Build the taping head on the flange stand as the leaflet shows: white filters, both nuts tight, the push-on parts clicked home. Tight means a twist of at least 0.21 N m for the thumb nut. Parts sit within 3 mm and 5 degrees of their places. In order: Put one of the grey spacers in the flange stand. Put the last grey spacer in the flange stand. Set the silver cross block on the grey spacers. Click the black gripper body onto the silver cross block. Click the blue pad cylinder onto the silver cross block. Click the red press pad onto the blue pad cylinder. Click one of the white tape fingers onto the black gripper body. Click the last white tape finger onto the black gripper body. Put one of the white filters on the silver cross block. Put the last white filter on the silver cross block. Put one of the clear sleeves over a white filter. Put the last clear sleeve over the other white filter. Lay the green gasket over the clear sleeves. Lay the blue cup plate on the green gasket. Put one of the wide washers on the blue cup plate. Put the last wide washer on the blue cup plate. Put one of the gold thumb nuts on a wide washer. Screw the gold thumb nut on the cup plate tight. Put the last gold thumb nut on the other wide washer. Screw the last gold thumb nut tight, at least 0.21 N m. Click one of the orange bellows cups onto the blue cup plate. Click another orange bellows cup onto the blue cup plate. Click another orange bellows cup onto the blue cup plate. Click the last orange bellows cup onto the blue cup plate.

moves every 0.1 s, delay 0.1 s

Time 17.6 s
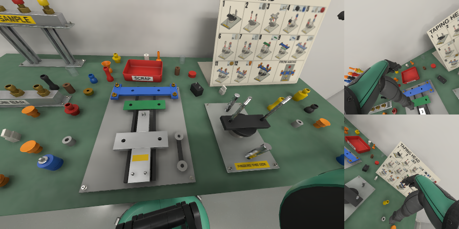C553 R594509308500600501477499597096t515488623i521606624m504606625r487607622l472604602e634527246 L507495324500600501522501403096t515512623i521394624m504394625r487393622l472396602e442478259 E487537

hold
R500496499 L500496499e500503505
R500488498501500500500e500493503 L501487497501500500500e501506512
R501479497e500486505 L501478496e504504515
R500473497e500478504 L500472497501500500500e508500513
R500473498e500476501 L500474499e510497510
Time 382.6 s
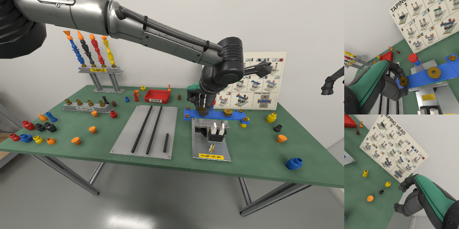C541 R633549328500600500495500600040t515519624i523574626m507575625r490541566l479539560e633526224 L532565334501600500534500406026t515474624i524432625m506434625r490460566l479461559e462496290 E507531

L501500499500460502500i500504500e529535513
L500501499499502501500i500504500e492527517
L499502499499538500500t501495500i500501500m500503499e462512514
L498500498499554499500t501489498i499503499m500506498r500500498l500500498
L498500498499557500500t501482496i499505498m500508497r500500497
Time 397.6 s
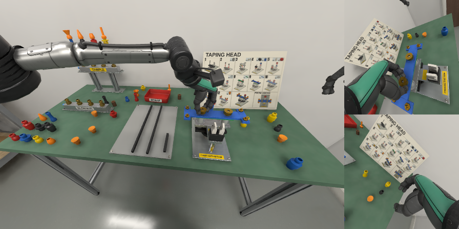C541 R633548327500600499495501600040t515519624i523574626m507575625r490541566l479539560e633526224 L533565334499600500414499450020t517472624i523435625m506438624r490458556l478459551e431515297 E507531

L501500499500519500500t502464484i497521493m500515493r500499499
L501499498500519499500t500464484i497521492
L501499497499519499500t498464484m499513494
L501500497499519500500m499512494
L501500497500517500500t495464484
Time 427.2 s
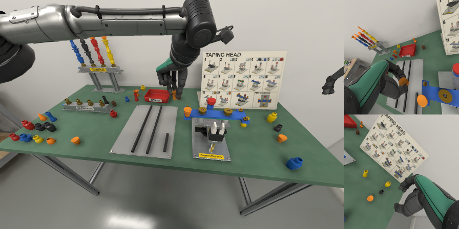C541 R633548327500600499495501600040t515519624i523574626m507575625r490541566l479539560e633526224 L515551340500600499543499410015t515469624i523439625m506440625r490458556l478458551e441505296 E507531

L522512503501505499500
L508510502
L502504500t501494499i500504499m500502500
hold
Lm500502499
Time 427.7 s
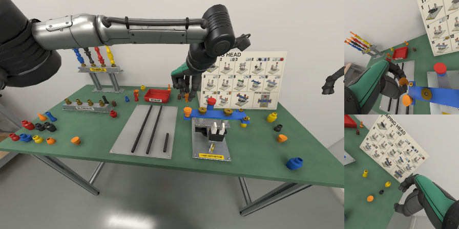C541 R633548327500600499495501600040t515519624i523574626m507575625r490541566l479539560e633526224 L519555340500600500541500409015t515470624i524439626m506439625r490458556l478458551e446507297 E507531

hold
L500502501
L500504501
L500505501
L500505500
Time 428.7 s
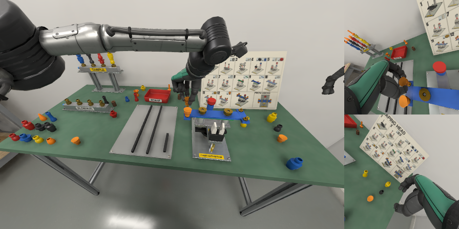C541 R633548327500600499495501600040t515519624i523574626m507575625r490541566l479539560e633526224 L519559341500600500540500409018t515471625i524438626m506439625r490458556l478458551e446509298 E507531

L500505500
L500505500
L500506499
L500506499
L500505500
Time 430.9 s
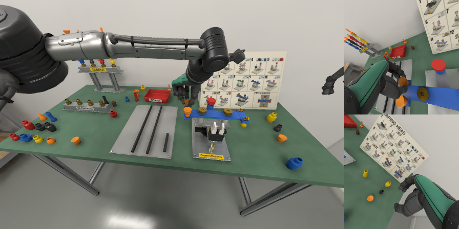C541 R633548327500600500495500600040t515519624i523574626m507575625r490541566l479539560e633526224 L519562341500600501541500409014t514469624i526439625m505441624r490457556l478458551e446510299 E507531

hold
Lt507463482i494523490
L500504501
L499505501
L500507501t500464482m502512494
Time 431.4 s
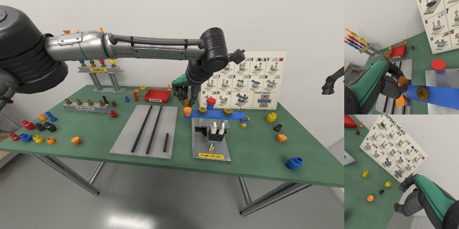C541 R633548327500600500495500600040t515519624i523574626m507575625r490541566l479539560e633526224 L519562341500600501540500409014t519469624i519435626m504443623r490457556l478458551e446511299 E507531

L500508501
L500509501
L501510502t497463482m500510495
hold
Lt500463482i503523491m500513493
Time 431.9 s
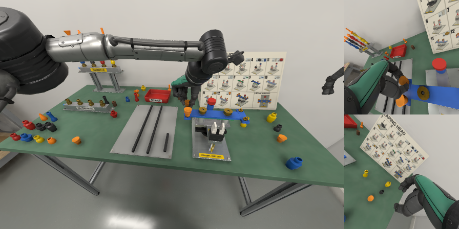C541 R633548327501600500495500600040t515519624i523574626m507575625r490541566l479539560e633526225 L519563341501600501541500409014t520469624i518436625m505444623r490457556l478458551e446511300 E507531

L501509502
hold
hold
L504505503
L504501503
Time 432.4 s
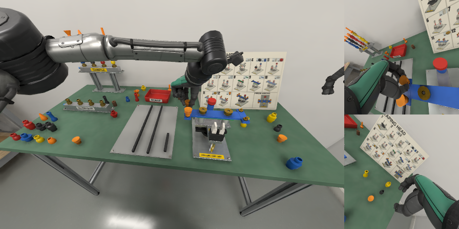C541 R633548327501600500495500600040t515519624i523574626m507575625r490541566l479539560e633526225 L519563341500600500541500409013t520469624i525437626m507445622r490457556l478458551e446511300 E507531

L504498503
L504497502500501500500
L504496502
hold
hold
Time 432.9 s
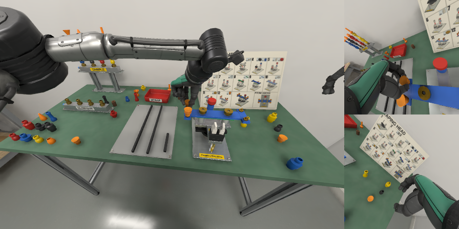C541 R633548327501600500495500600040t515519624i523574626m507575625r490541566l479539560e633526224 L519563340500600499541500409014t520470624i525437626m507445623r490457556l478458551e446511299 E507531

L502498501t500479493i497511497m499506497
L501499500t500501500i500501500m500501500
L501499499i500499500m500499500
Lt500501500i501499500m500498500
Lt500501500i500498500m500498500
L502499500t500502500i500498500m500497500
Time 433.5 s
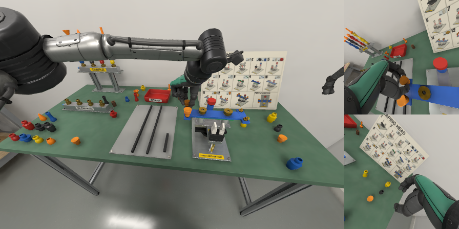C541 R633548327500600499495501600040t515519624i523574626m507575625r490541566l479539560e633526224 L518563340500600500541500409019t521472624i526434626m507442623r490457556l478458551e445511299 E507531

Lt497507500i499492499m501488501r500502503l500501503
Lt496506500i499494499m500485501r500503504
Lt496504500i499497499m499485501r500502507l501502506
Lt497501500i499500500m499495501l500501504
Lm499501501r500500504l500500503
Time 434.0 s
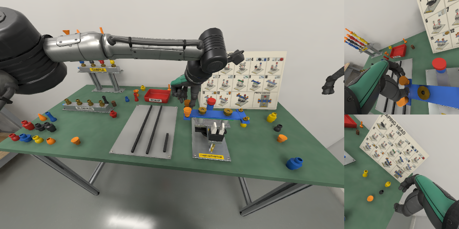C541 R633548327500600499495501600040t515519624i523574626m507575625r490541566l479539560e633526224 L519563340500600500540500408036t516478624i524428625m507426624r490459563l479460556e445511299 E507531

Lm500503501l500500502
L500498500t499503500i500497500m500498500r500500502
L499489500t499506500i500495500m500495500r500500502
L497478499500501500500i500495500m500495500l500500501
L483474498500504500500t500503500e482488493
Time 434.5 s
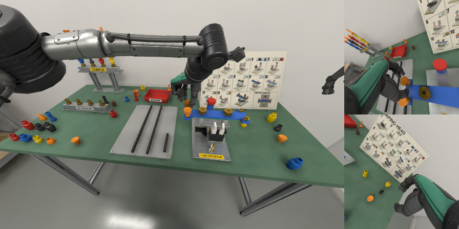C541 R633548327500600499495501600040t515519624i523574626m507575625r490541566l479539560e633526224 L518558340500600500540500408044t515483624i524424625m506424625r490460566l478460558e444509298 E507531

L468477496500507500500e464490490
L454487495500509500500l501501501e448498487
L448498494500510500500e444505484
L447506494499509500500
L448510494499509500500
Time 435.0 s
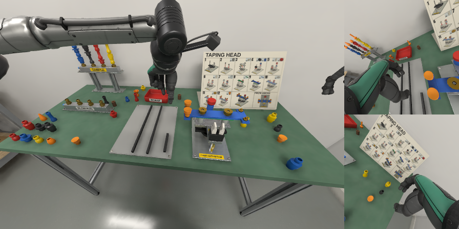C541 R633548327500600499495501600040t515519624i523574626m507575625r490541566l479539560e633526224 L496553338500600500525500403046t515484624i524423625m506423625r490460566l479461560e419509291 E507531

L449512494499510500500
L448513493500510500500
L448514493500509501500e453522463
L449516493499509501500e458521459
L450516494499509500500e461524455
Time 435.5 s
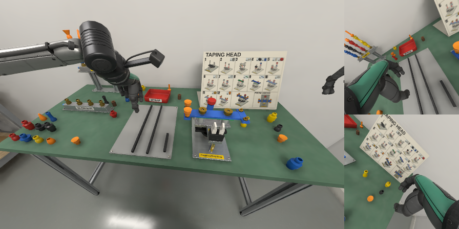C541 R633548327500600499495501600040t515519624i523574626m507575625r490541566l479539560e633526224 L466561334500600500506500400046t515484624i524423625m506423625r490460566l479461560e393520273 E507531

L450516494500509500500
L449517494500509500500
L450518493499509500500
L450518494499510500500
L450518494500510501500
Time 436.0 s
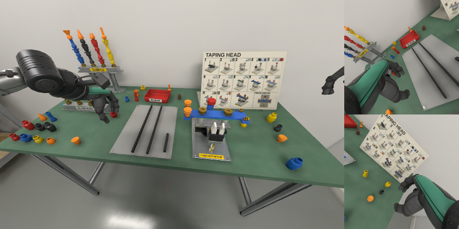C541 R633548327500600500495501600040t515519624i523574626m507575625r490541566l479539560e633526224 L442570331500600500490500400046t515484624i524423625m506423625r490460566l479461560e379534247 E507531

L450519494500509500500
L451519494500509500500e498518461
L451520494500510500500e500516467
L452520494500510500500e501513470
L453521494499509500500e502509478
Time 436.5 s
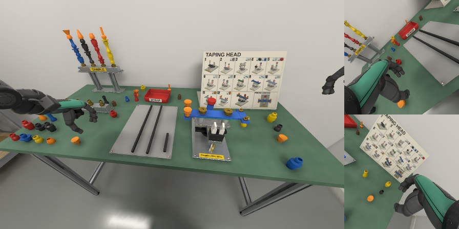C541 R633548327500600500495500600040t515519624i523574626m507575625r490541566l479539560e633526224 L416580328500600500474500404046t515484624i524423625m506423625r490460566l479461560e378543227 E507531

L457521494499508500500
L467519496500507501500
L479516497500505501500
L490508499
L497502500500501500500
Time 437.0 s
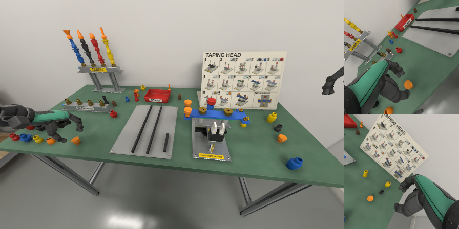C541 R633548327500600499495501600040t515519624i523574626m507575625r490541566l479539560e633526224 L401589326500600499464499407046t515484624i524423625m506423625r490460566l479461560e378545222 E507531

L500500500
hold
hold
hold
L500507498
L500514497
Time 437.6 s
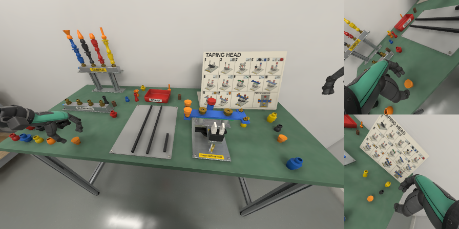C541 R633548327500600499495501600040t515519624i523574626m507575625r490541566l479539560e633526224 L401591326500600500463499407046t515484624i524423625m506423625r490460566l479461560e378545221 E507531

L500517498
L500515499
L500509499
L500503500
hold
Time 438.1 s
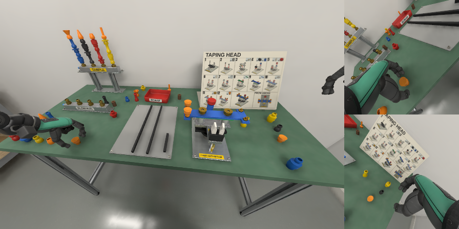C541 R633548327500600500495501600040t515519624i523574626m507575625r490541566l479539560e633526224 L401596326500600500463500407046t515484624i524423625m506423625r490460566l479461560e378545221 E507531

hold
L500500499t500497500i500503500m500503500
L500501499t500491500i500508500m500508500
Lt500488500i500512500m500512500
Lt500489500i500512500m500512500
Lt500499500i500501500m500501500
Lt500495499i499503499m500503499r500500499l500499499
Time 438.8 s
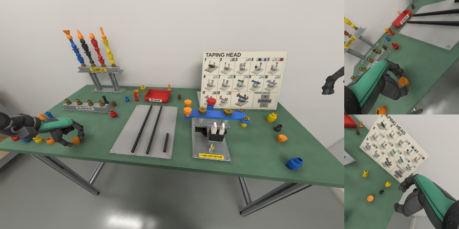C541 R633548327500600499495501600040t515519624i523574626m507575625r490541566l479539560e633526224 L401597326500600500463499407022t515472624i524435626m506435625r490460566l479461560e378545221 E507531

Lt501490497i499504498m500504498r500500497l500500497
Lt501488497i499507498m500506498l501500497
Lr500500497l501500497
Lr500500497l501499497
Lt500492498
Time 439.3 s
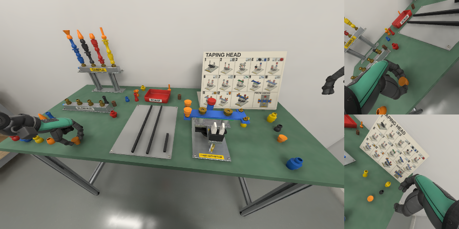C541 R633548327500600499495501600040t515519624i523574626m507575625r490541566l479539560e633526224 L401597326500600500463500407018t515470624i523436625m507436625r491460562l479461556e378545221 E507531

Lr500500497l500500498
Lm499504499r499500497l500500498
hold
L500498500t501492498r500499497l500499498
L502488500e501505500
